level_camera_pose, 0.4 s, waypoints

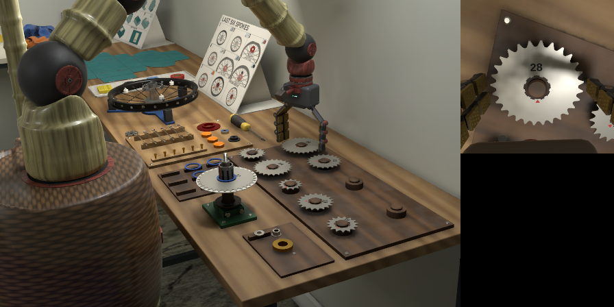R 165 659 1638, 0 100 -1, 71 0 -71, 127. Camera 1487, -2 38 92, 100 6 0
R541665659500600499571500429127

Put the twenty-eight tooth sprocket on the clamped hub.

R541665659500600499571500429111
